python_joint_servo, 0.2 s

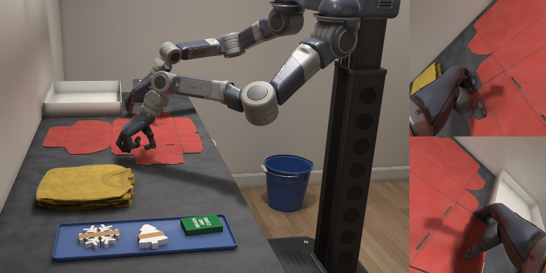R joints 56 65 -88 79 50 -57 29, 587 -299 812, -7 1 -100, 100 -2 -7, 96, tips 15 -12 123, 21 106 124, 4 106 125, -13 107 122, -28 104 102. L joints 20 60 -72 62 37 -67 40, 631 103 794, -14 0 -99, -99 2 14, 25, tips 16 -19 106, 16 -75 108, 6 -44 74, -10 -40 66, -21 -39 59. Torso joints 539. Base. Camera 690 1541 1355, -17 -93 -33, -98 17 3
right.servo_j([0.978, 1.141, -1.537, 1.380, 0.875, -1.000, 0.514])
right.gripper.move(0.096)
right.move_thumb(0.015, -0.012, 0.123)
right.move_index(0.021, 0.106, 0.124)
right.move_middle(0.004, 0.106, 0.125)
right.move_ring(-0.013, 0.107, 0.122)
right.move_little(-0.028, 0.104, 0.102)
left.servo_j([0.346, 1.046, -1.251, 1.079, 0.651, -1.168, 0.692])
left.gripper.move(0.025)
left.move_thumb(0.016, -0.019, 0.106)
left.move_index(0.016, -0.075, 0.108)
left.move_middle(0.006, -0.044, 0.074)
left.move_ring(-0.010, -0.040, 0.066)
left.move_little(-0.021, -0.039, 0.059)
torso.move(0.539)
base.move(0.000, 0.000, 0.000)

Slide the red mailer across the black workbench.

right.servo_j([0.979, 1.122, -1.555, 1.365, 0.858, -0.974, 0.517])
left.servo_j([0.346, 1.023, -1.258, 1.068, 0.634, -1.143, 0.693])
left.gripper.move(0.026)
left.move_index(0.016, -0.075, 0.107)
left.move_middle(0.006, -0.044, 0.075)
